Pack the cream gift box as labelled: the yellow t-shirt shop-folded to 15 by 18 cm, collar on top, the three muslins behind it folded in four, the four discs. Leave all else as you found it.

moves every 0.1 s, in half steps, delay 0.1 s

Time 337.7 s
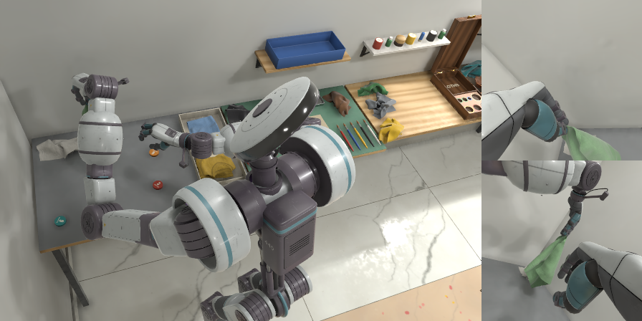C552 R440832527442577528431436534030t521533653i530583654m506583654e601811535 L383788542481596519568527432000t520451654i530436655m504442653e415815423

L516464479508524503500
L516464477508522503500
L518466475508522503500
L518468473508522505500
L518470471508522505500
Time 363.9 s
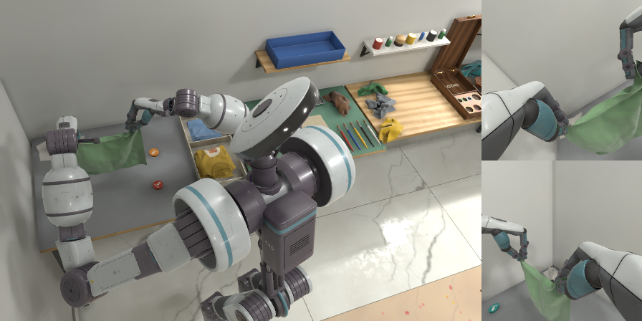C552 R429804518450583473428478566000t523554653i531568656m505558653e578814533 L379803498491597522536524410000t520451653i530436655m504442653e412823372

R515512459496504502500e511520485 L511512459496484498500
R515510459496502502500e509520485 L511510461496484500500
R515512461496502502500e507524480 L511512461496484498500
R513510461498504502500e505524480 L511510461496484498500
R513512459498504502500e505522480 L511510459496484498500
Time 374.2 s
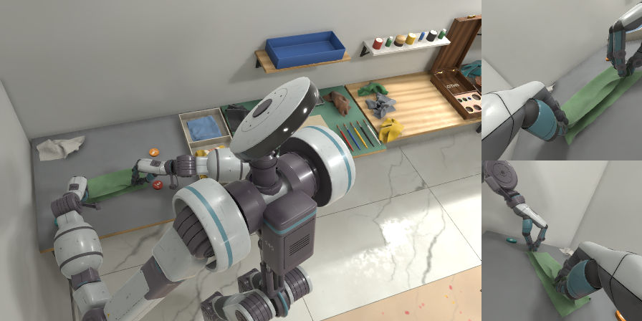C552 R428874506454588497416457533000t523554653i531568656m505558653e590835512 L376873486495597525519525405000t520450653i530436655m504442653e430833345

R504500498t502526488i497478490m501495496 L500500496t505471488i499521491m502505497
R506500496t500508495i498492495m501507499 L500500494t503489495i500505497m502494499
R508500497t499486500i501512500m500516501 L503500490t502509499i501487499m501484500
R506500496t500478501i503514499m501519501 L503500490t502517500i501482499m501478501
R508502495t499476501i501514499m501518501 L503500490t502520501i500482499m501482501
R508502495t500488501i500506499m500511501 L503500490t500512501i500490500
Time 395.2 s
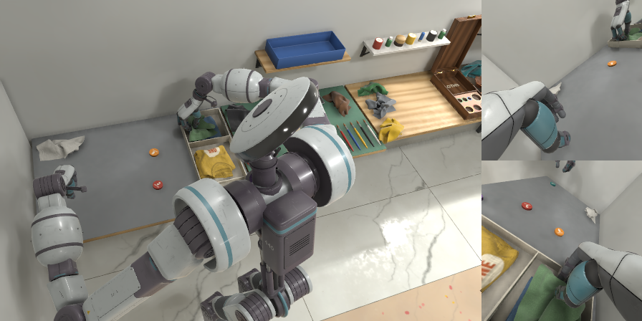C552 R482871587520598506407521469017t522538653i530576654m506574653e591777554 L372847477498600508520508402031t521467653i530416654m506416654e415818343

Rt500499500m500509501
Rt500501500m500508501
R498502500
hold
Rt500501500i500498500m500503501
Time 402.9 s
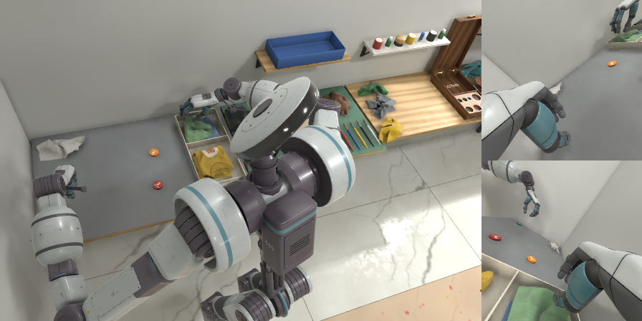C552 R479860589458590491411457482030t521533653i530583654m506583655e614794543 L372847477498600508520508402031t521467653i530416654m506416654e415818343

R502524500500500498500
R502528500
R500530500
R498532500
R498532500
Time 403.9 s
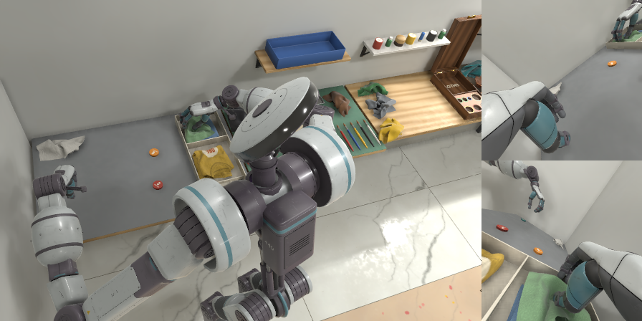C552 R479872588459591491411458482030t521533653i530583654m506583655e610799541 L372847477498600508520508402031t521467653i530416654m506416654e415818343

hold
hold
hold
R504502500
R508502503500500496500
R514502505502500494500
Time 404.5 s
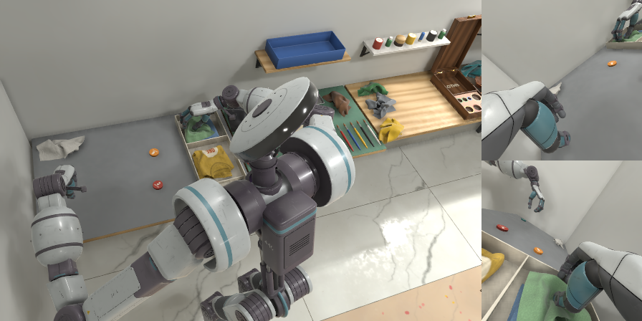C552 R480873589460591491411459482030t521533653i530583654m506583655e611799541 L372847477498600508520508402031t521467653i530416654m506416654e415818343

R516498505503500492500
R520502503501500492500
R518502505501500492500
R516502505502500494500
R510500503
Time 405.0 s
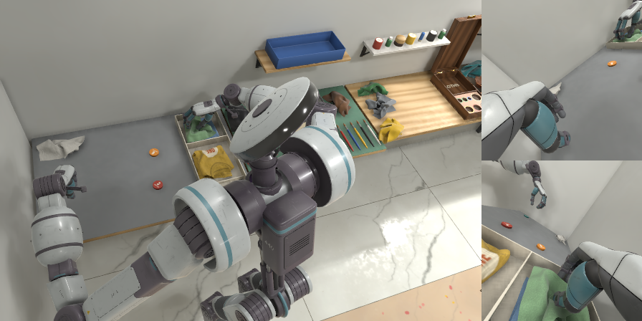C552 R484873590465594493408465482030t521533653i530583654m506583655e613796542 L372847477498600508520508402031t521467653i530416654m506416654e415818343

R506500500500500496500
hold
hold
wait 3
R496498500
R490498499
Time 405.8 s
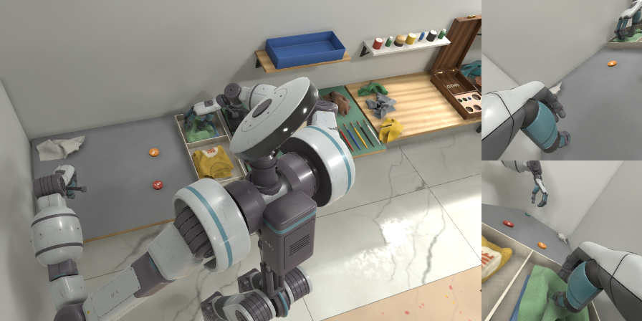C552 R485873590467594493408466482030t521533653i530583654m506583655e613795543 L372847477498600508520508402031t521467653i530416654m506416654e415818343

R484496497500500496500
R482496497500500494500
R484496497503498492500
R492500497503498488500
R494504498503500486500
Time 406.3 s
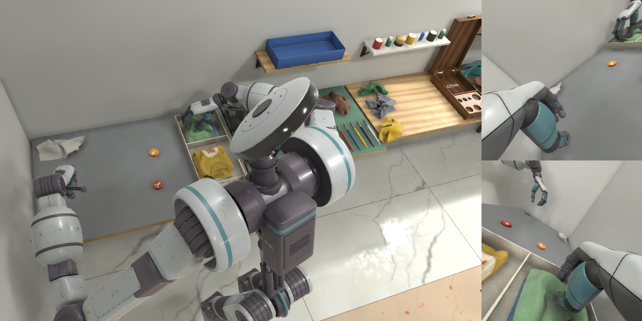C552 R482872589471596494406471481030t521533653i530583654m506583655e609793545 L372847477498600508520508402031t521467653i530416654m506416654e415818343

R496504500503500484500e483470517
R496512498503500482500
R496510502503500482500
R496514500503500486500
R498510500503500490500
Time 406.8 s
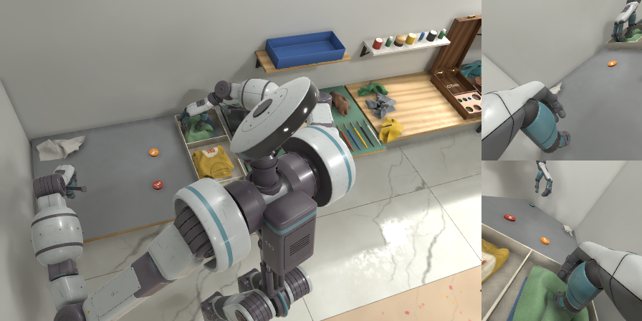C552 R481875589486599496403485480030t521533653i530583654m506583655e605787548 L372847477498600508520508402031t521467653i530416654m506416654e415818343

hold
hold
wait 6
Rt500501500
Rt500504500i500497500m500496500
R502502500t500505500i500496500m500495500
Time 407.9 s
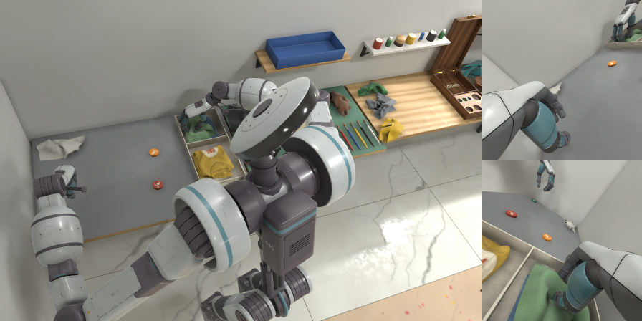C552 R481875589488599497403488480028t521534653i530582654m506582655e604786549 L372847477498600508520508402031t521467653i530416654m506416654e415818343

Rt500505500i500496500m500495500
R504500500t500504500i500495500m500495500
Rt500504500i500495500m500495500
R504500500t500504500i500495500m500495500
R502502500t500504500i500495500m500495500
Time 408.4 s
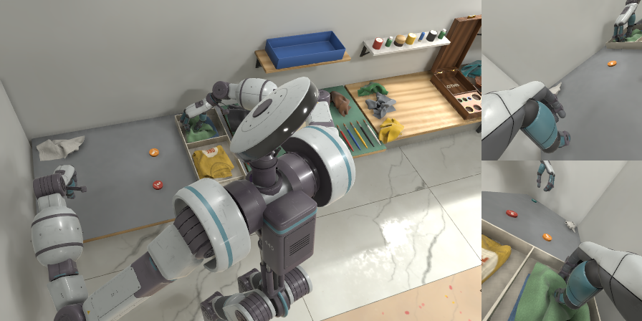C552 R482876590488599497403488480013t522541653i530575655m506574655e605786549 L372847477498600508520508402031t521467653i530416654m506416654e415818343

Rt500504500i500495500m500495500
R502500500t500504500i500495500m500495500
R504500500t500504500i500495500m500494500
Rt500505500i500494500m500494500
R504502502t500505500i500494500m500494500
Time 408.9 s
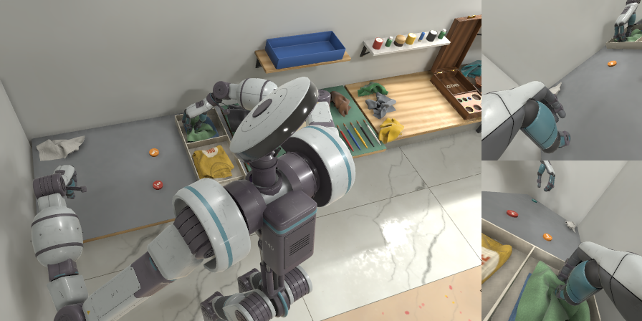C552 R483876590488599497403488480000t522547653i530568655m506566655e605786548 L372847477498600508520508402031t521467653i530416654m506416654e415818343

Rt500505499i500493499m500495499
Rt500507499
Rt501514495i499490496m500495497
Rt502526490i499482492m501491495
Rt504535485i499475489m501488494
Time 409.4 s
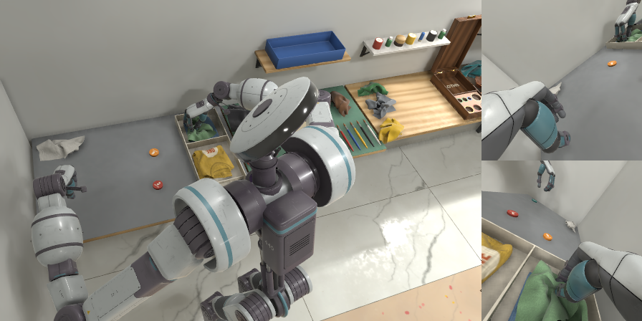C552 R483876590488599497403488480000t522548654i530566655m506561654e605786548 L372847477498600508520508402031t521467653i530416654m506416654e415818343

hold
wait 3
R500500500
R500494500500500498500
R502488500
R504478500500498498500
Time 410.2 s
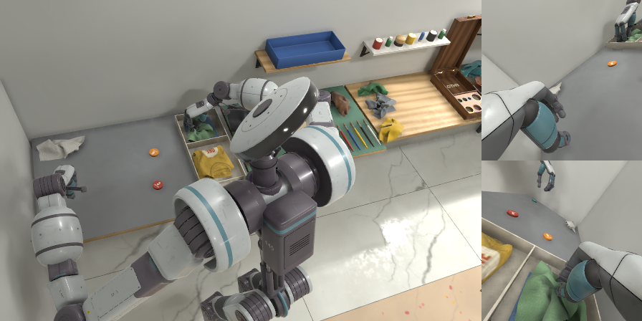C552 R483875590489599497403488480000t521547654i528565655m506560654e605786549 L372847477498600508520508402031t521467653i530416654m506416654e415818343

R506474500500496496500
R506468500
R506470500500498496500
R506472500500498496500e505474508
R504470500500496496500
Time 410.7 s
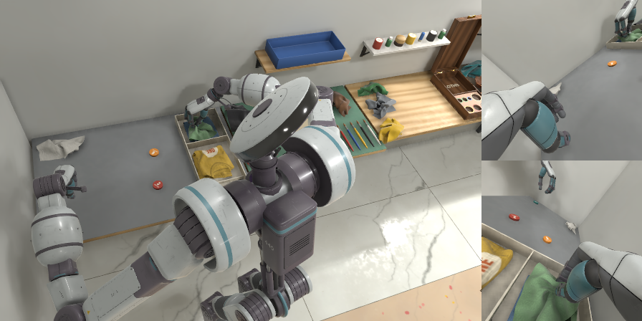C552 R485869590491600498403491478000t521547654i528565655m506560654e607781550 L372847477498600508520508402031t521467653i530416654m506416654e415818343

R504468500500496496500
R506472498500496494500
R504476500
R502482500500498498500
R502492500
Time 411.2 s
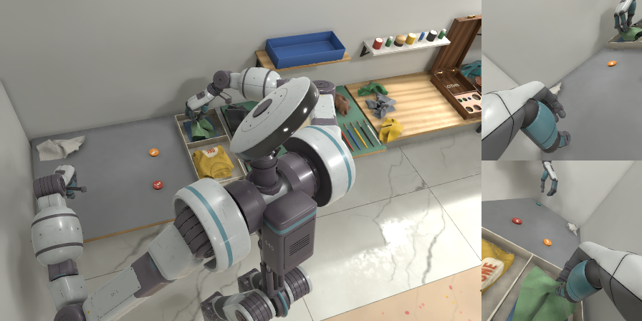C552 R486862590495600498403495475000t521547654i528565655m506560654e608777552 L372847477498600508520509402031t521467653i530416654m506416654e415818343

hold
hold
hold
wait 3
R504488500
R508476501502498498500
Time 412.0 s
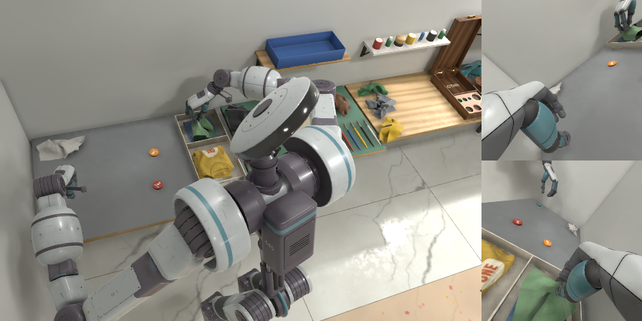C552 R487860590495600498403495475000t521547654i528565655m506560654e608776552 L372847477498600508520508402031t521467653i530416654m506416654e415818343

R512460503
R514454501500496496500
R512450501e512470507
R508450503500496496500
R506454500
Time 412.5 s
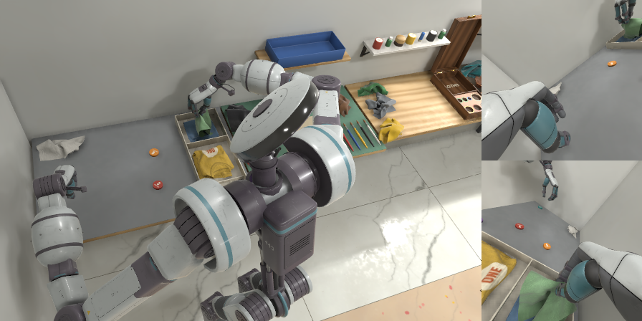C552 R489848591498600499404498472000t521547654i528565655m506560654e611770553 L372847477498600508520508402031t521467653i530416654m506416654e415818343

R502456498500496496500
R502460498500496496500
R498462500500496496500
R490464497500496498500
R478466492500496500500
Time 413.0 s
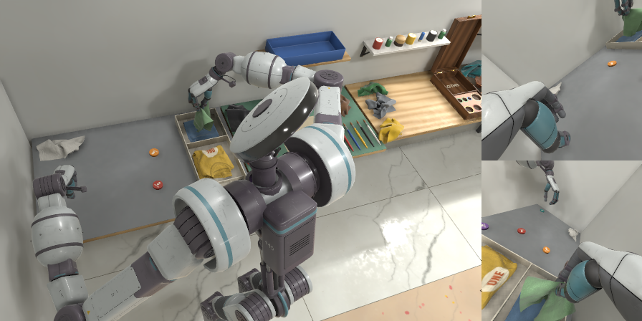C552 R489839590500600500405500469000t521547654i528565656m506560654e611766554 L372847477498600508520508402031t521467653i530416654m506416654e415818343

R463468483500494500500e473484510
R449470478
R438476475500494500500
R438484475
R440492476
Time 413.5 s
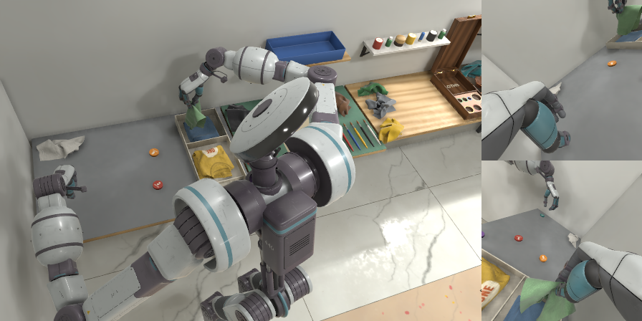C552 R477833585500600500406500465000t521547654i528565655m506560654e602764556 L372847477498600508520508402031t521467653i530416654m506416654e415818343

R441498478e453498507
R442502476
R438502475
R436506473
R434508473
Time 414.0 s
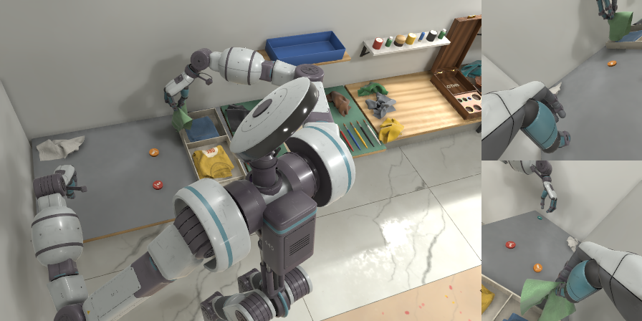C552 R462833579500600500406500465000t521547654i528565655m506560654e590765557 L372847477498600508520508402031t521467653i530416654m506416654e415818343

R432510471e440502500
R434512473e440502498
R443512478e448504496
R459514483e462508497
R477508490
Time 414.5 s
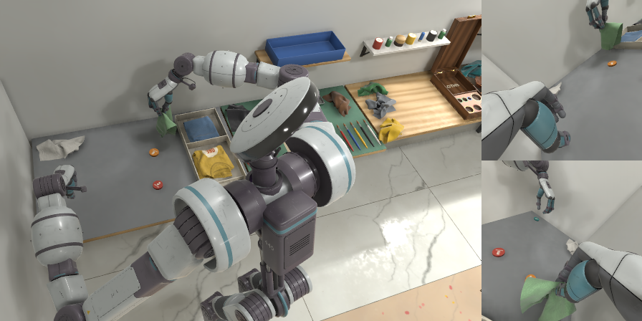C552 R447836573500600500406500465000t521547654i528565655m506560654e576766557 L372847477498600508520508402031t521467653i530416654m506416654e415818343

R492500497
hold
hold
hold
hold
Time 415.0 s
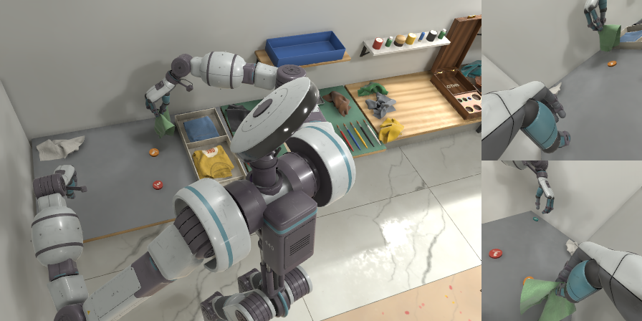C552 R446836573500600500406500465000t521547654i528565655m506560654e576766557 L372847477498600508520508402031t521467653i530416654m506416654e415818343

hold
hold
hold
hold
hold
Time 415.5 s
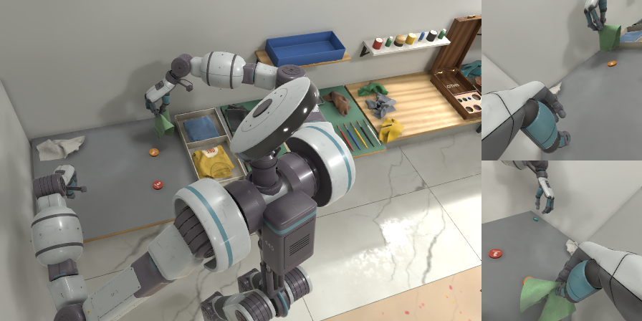C552 R446836573500600500406500465000t521547654i528565655m506560654e576766557 L372847477498600508520508402031t521467653i530416654m506416654e415818343

hold
hold
hold
hold
hold
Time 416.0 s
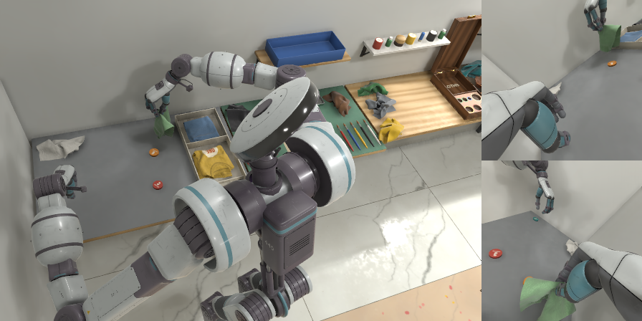C552 R446836573500600500406500465000t521547654i528565655m506560654e576766557 L372847477498600508520508402031t521467653i530416654m506416654e415818343

hold
hold
hold
hold
hold
R502508502
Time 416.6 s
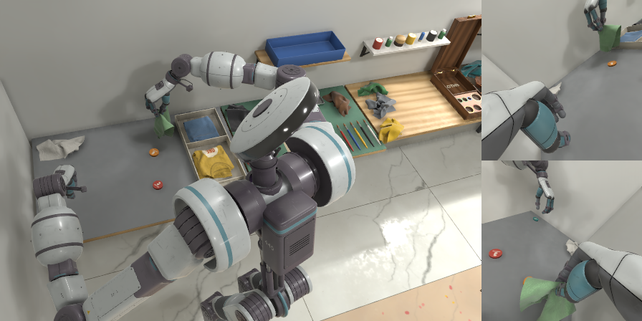C552 R446836573500600500406500465000t521547654i528565655m506560654e576766557 L372847477498600508520508402031t521467653i530416654m506416654e415818343

R506516502
R512526505
R513530509
R517532511
R519530509
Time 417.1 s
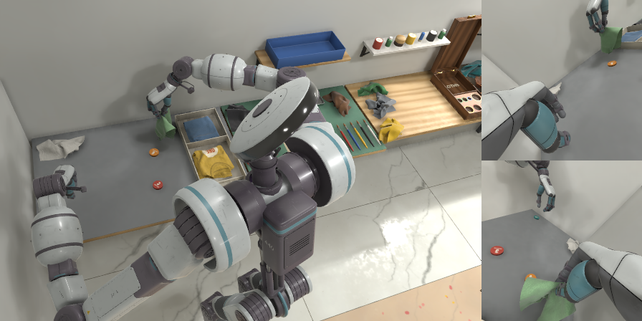C552 R448841574500600500406500465000t521547654i528565655m506560654e577769556 L372847477498600508520508402031t521467653i530416654m506416654e415818343

R519524509
R521524510
R523522510
R523518510e516502501
R523512510
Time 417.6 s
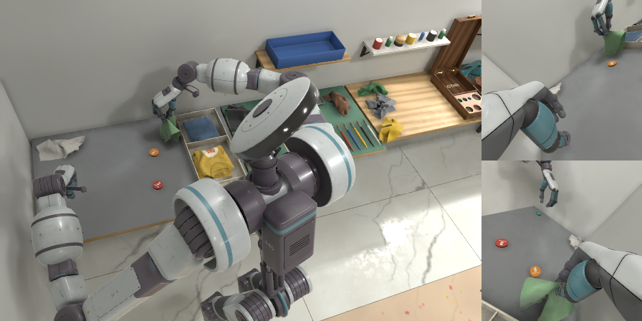C552 R454848577500600500406500465000t521547654i528565655m506560654e581772555 L372847477498600508520508402031t521467653i530416654m506416654e415818343

R527510512
R531510512
R533508514
R533508512
R533508512
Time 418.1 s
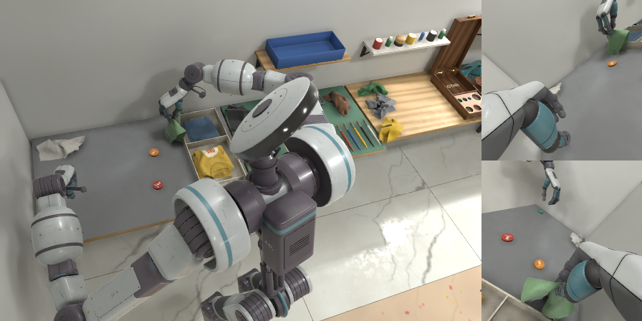C552 R460850580500600500406500465000t521547654i528565655m506560654e587773555 L372847477498600508520509402031t521467653i530416654m506416654e415818343

R531508512
R529510512
R529512512498498502500e522502498
R531516512498500504500
R531516514498500506500
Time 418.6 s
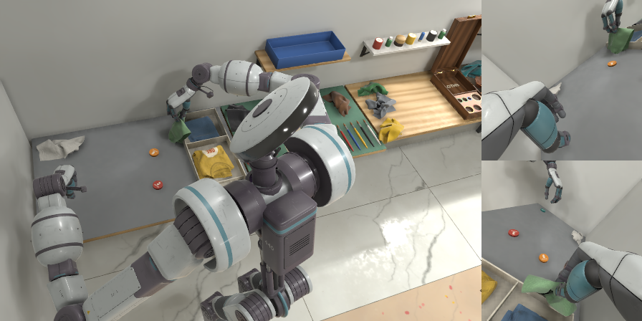C552 R469853583498600499406498465000t521547654i528565655m506560654e593774555 L372847477498600508520508402031t521467653i530416654m506416654e415818343

R529518512498500506500
R529516512
R529516512498500504500
R529516510498500504500
R531518512498500506500
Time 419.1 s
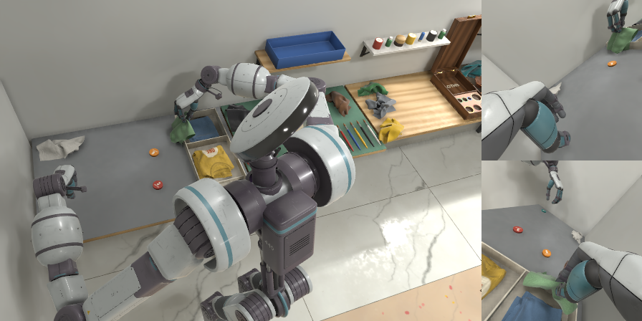C552 R475856585495600497407494465000t521547654i528565655m506560654e600778553 L372847477498600508520509402031t521467653i530416654m506416654e415818343

R529514512498500506500
R531518512498500506500e525508494
R529516510498500506500e523506494
R531516510498500506500
R529514512498500506500
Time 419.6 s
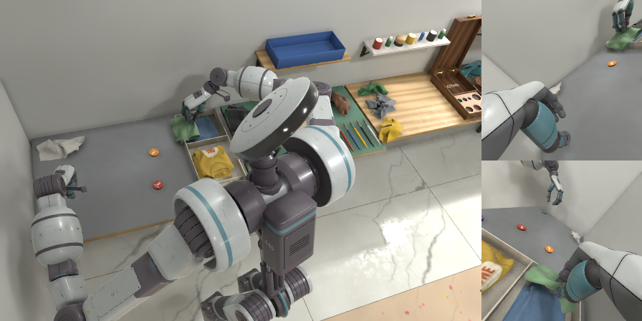C552 R483860588490599495407489465000t521547654i528565655m506560654e606780551 L372847477498600508520508402031t521467653i530416654m506416654e415818343

R529516512500500506500
R523516508
R518508507500500502500
R510504505
hold
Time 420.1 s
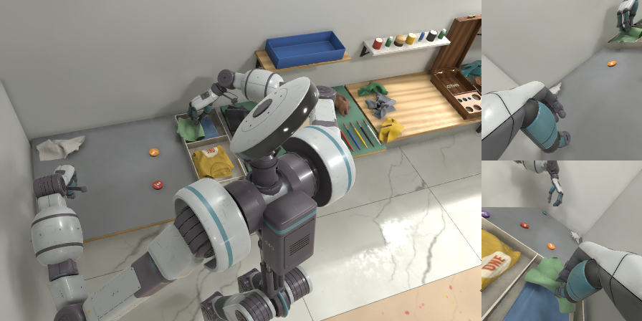C552 R489863591486599495408485465000t521547654i528565655m506560654e609782549 L372847477498600508520509402031t521467653i530416654m506416654e415818343

hold
hold
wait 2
R504502502498500502500
R512506505498500504500
R520514507498500506500
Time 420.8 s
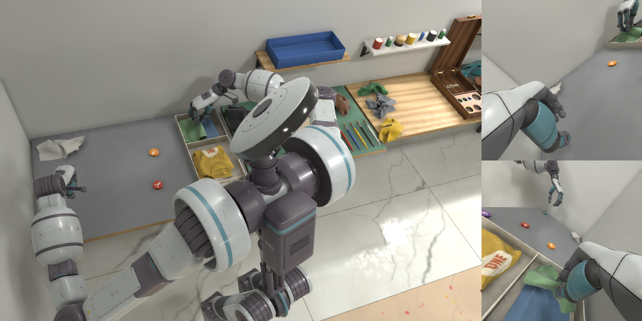C552 R490864591485599494408484465000t521547654i528565655m506560654e610783549 L372847477498600508520508402031t521467653i530416654m506416654e415818343

R525516510500500506500
R529518510498500506500
R529516512498500506500
R527516512498500506500e513506493
R527516512498500506500i500476489
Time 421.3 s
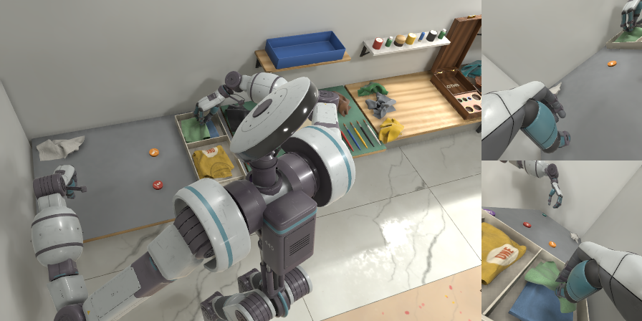C552 R495868593480598492409479465000t521547654i528565655m506560654e613786547 L372847477498600508520509402031t521467653i530416654m506416654e415818343

R527514512
R529516510498500504500
R525512508
R518508507500502504500
R508504505500500502500
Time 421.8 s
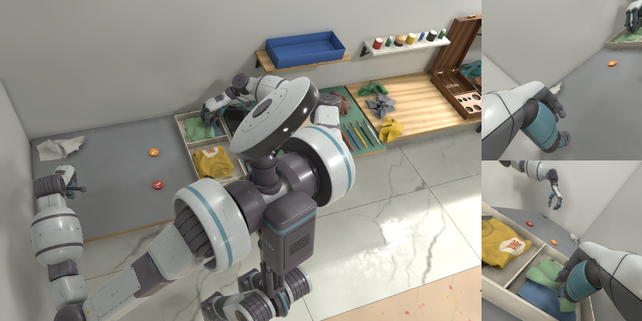C552 R502871595477597491409475466000t522547654i530565655m506559654e616788545 L372847477498600508520508402031t521467653i530416654m506416654e415818343

hold
hold
hold
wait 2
R502498500t503531487i498479491m501494496
Rt501515494i499493496m500504499
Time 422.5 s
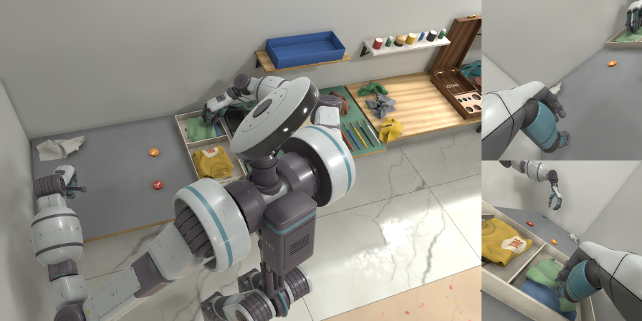C552 R502871596476597490410474466000t522547654i531565655m506559654e616789545 L372847477498600508520508402031t521467653i530416654m506416654e415818343

R502498500t499496498i499509499m500517501
R502498500t499489499i499515500m500517501
R502496500t500486501i499514500m500516501
R502496502i499508500m500507500
R502498502t500497500i499501499m500502500
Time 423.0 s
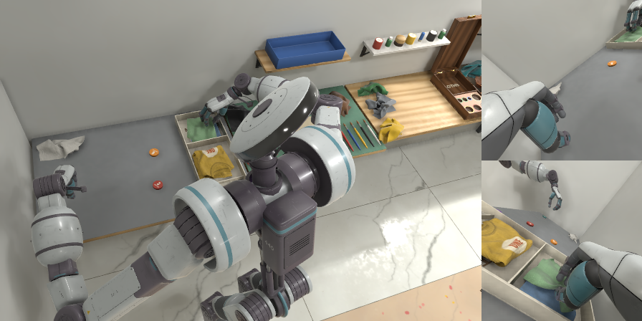C552 R503871596476597491410474466021t521538653i530580655m506579654e617788545 L372847477498600508520508402031t521467653i530416654m506416654e415818343

R502498500i500499500
Rt500501500
hold
R500500500
hold
hold
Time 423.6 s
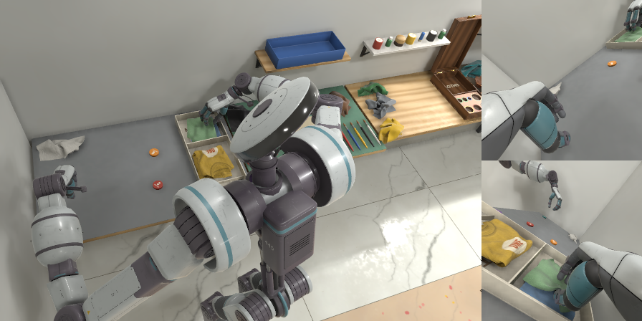C552 R503870596476597491410474466022t521537653i530579655m506580654e617788545 L372847477498600508520508402031t521467653i530416654m506416654e415818343

R502496502
R506490502
R508480503
R506472500
R504464502
R502462502500502500500e516476505
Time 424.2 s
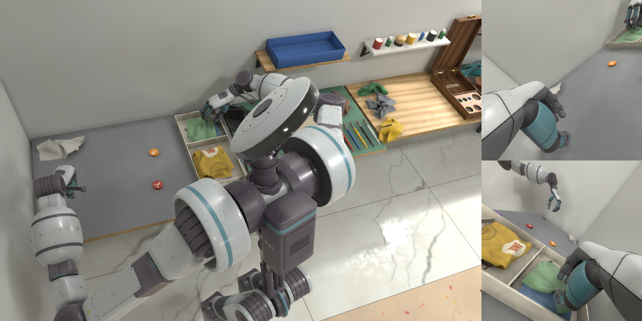C552 R505864597476597491410474466022t521537653i530579655m506579654e619786545 L372847477498600508520508402031t521467653i530416654m506416654e415818343

R500456498500508500500
R495452492500514500500
R489444483500522500500
R480438472500528502500
R471436458500530502500e546454497
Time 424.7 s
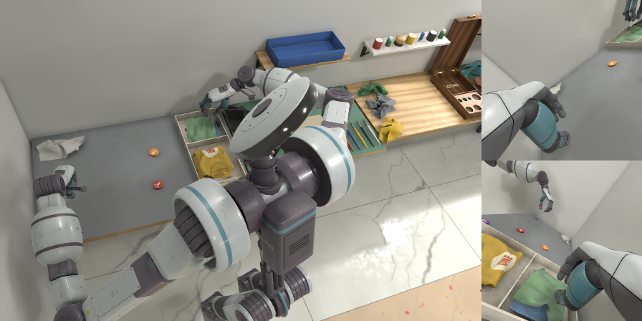C552 R502852594475597494405475479022t521537653i530579655m506579654e628778545 L372847477498600508520509402031t521467653i530416654m506416654e415818343

R463432451500530502500
R463438453500524502500
R473454462500518502500
R486476479
hold
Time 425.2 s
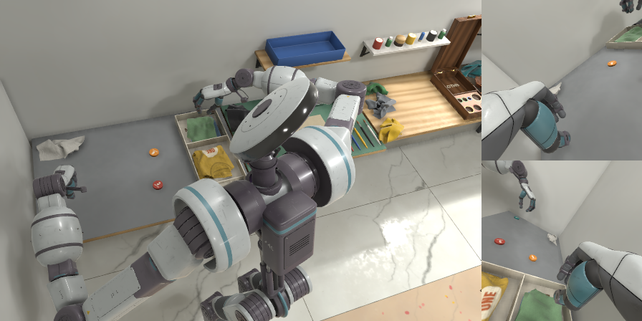C552 R495839584474597500403474497022t521537653i530579655m506579654e634769545 L372847476498600508520509402031t521467653i530416654m506416654e415818343

R500502500498500500500
hold
hold
hold
R487502489500504500500t500496500i500504500m500503500 L493502516500496500500t500504500i500496500m500496500
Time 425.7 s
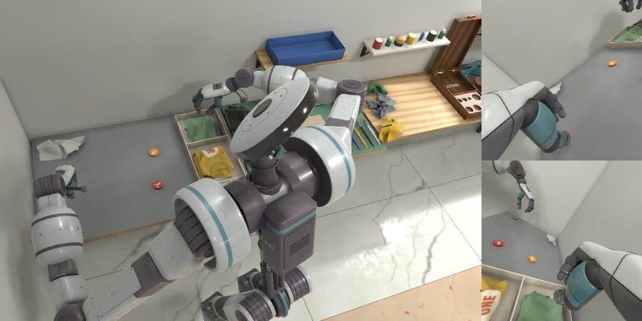C552 R495840584474597499403474498022t521537653i530579655m506580654e634769545 L372847477498600508520508402031t521468653i530416654m506416654e415818343

R472506478500508502500t500493500i500507500m500507500 L484506533498488500500t500508500i500493500m500492500
R453512462500514502500t500492500i500508500m500508500 L472510556498480498500t500509500i500491500m500491500
R441516454502520502500t500494500e475488514 L463512571498476498500
R436516447502520502500e469492516 L460512577498474500500
R438512445502520504500e471520506 L460512575498474500500
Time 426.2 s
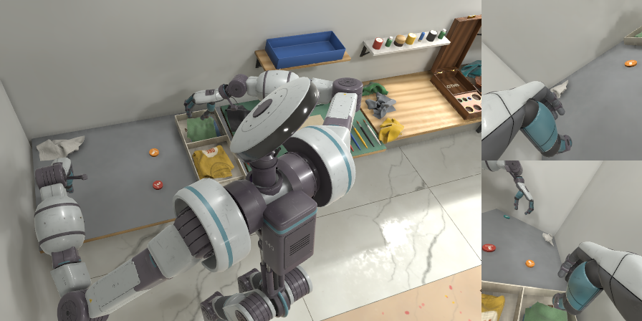C552 R484843576473596503404473510039t521528653i530588655m506588654e629767548 L365849490499600506535506407050t521477653i530407654m506407654e414823359

R440514445500520504500e473562492 L462512575498472500500
R438514445500522504500e469584484 L462510577498472502500
R436516445502522504500e461590481 L460510581498472502500
R434516447502522504500 L458512581498472502500
R434516447502522504500 L458514581496472500500
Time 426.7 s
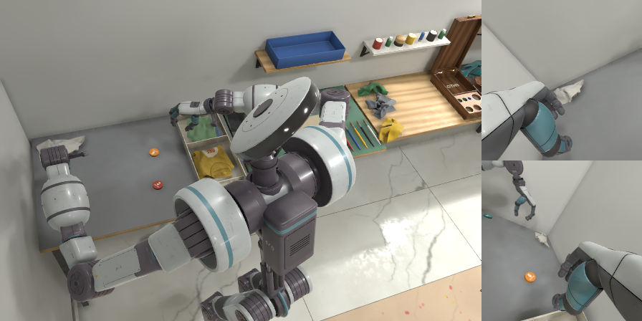C552 R468846562472596508408471527040t521528653i530588655m506588654e620785545 L355852509499600504557504418050t521477653i530406654m506407654e414826384

R436516447502522504500 L460514579496472500500
R436516445502524504500 L458512581498472502500
R436516445502524502500e432584469 L460512579498470502500
R434518445502522502500e426578469 L458512579498470502500
R434518445504522502500e424572466 L458512579498472502500
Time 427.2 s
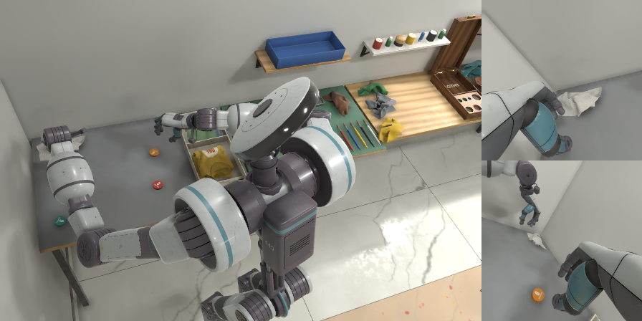C552 R450850548471595515417468545040t521528653i530588655m506588654e604806538 L344856531501600501577500436050t521477653i530406654m506407654e416822410

R443516454502518502500 L465510568498476502500
R459510463502514502500 L474506552500482502500
R477504480502508500500 L486504529500490502500
R493504489502504500500 L495502512500496502500
hold
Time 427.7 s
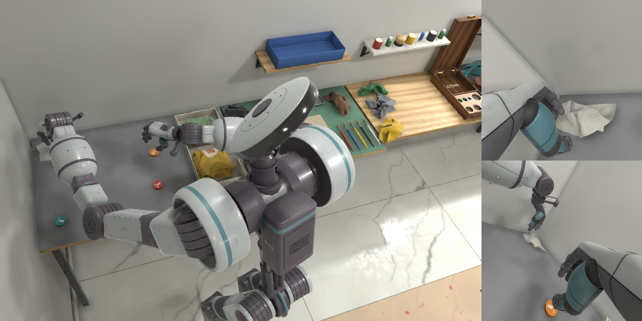C552 R442852542472594519422466552040t521528653i530588655m506588654e593816532 L339857540500600500583499444050t521477653i530406654m506407654e417816426

hold
hold
hold
L497506510502500502500t500499500
L496512524502500504500t500495500i500504500m500504500
